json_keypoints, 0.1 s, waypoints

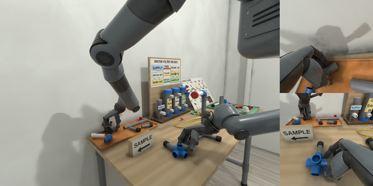R 347 169 17, -27 50 -82, 94 33 -10, 8, tips 14 30 123, 25 65 124, 6 44 71, -13 40 62. L 563 522 26, -1 1 -100, -23 -97 -1, 33, tips 17 -22 123, 26 -72 124, 6 -72 125, -13 -40 66. Camera -173 343 351, 99 1 -16, 1 -100 -4
{"right": {"points": [379.1, 109.0, 115.7, 333.7, 164.5, 18.5, 360.0, 173.7, 15.6], "thumb": [14.3, 29.7, 122.7], "index": [25.1, 64.6, 124.5], "middle": [5.6, 43.9, 70.7], "ring": [-13.2, 40.4, 62.3]}, "left": {"points": [564.3, 521.0, 145.6, 557.1, 496.1, 25.4, 569.1, 547.8, 25.7], "thumb": [16.6, -22.1, 123.4], "index": [25.8, -71.6, 124.5], "middle": [5.6, -71.7, 124.6], "ring": [-13.1, -40.2, 66.4]}}

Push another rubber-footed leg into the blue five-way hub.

{"right": {"points": [379.0, 108.6, 115.8, 337.5, 165.5, 18.1, 356.3, 172.1, 16.0], "thumb": [19.1, 44.8, 118.6], "index": [24.1, 48.4, 119.3], "middle": [5.6, 43.8, 69.3], "ring": [-13.2, 40.4, 60.9]}, "left": {"points": [564.9, 521.4, 142.8, 557.8, 495.8, 22.8, 569.2, 547.5, 22.8], "thumb": [16.7, -21.7, 123.4], "index": [25.6, -72.1, 125.0], "middle": [5.6, -72.8, 124.6], "ring": [-13.2, -40.2, 66.5]}}
